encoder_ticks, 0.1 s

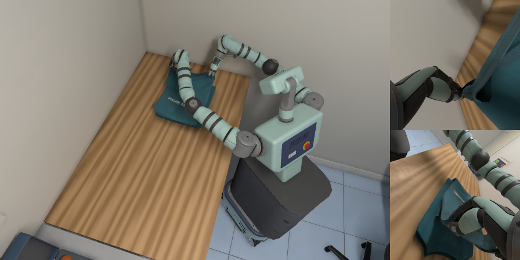R joints 114 23 -50 46 143 -110 -31, 623 62 939, 10 5 -99, -42 91 0, 2, tips 12 33 103, 17 47 105, 3 47 104. L joints 108 46 -56 49 87 -74 -3, 818 225 939, 32 37 -87, -76 64 0, 0, tips 12 -32 106, 18 -43 106, 4 -35 104. Torso joints 88. Base. Camera -235 819 2061, 44 -34 -83, -55 -83 5
3344,2315,1484,2571,3671,801,1697,2,12,33,103,17,47,105,3,47,104,3277,2572,1409,2600,3037,1210,2019,0,12,-32,106,18,-43,106,4,-35,104,88,0,0,2048

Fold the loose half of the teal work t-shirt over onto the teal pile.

3319,2322,1473,2580,3660,821,1671,0,15,50,96,16,35,99,4,43,102,3261,2553,1400,2589,3009,1242,2015,0,15,-57,95,16,-27,99,4,-31,101,89,0,0,2048
